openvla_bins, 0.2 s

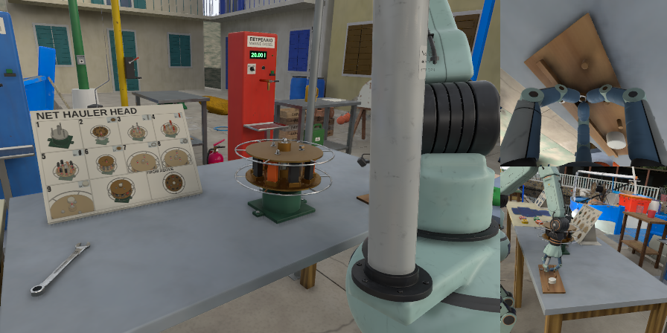R 434 96 995, 4 98 19, 54 -18 82, 12, tips 0 -15 132, 12 7 132, -12 7 132. Base. Camera 403, 2 -95 -31

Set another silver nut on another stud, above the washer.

126 127 131 128 128 128 8 128 130 128 126 127 127 130 127 128 128 128 128
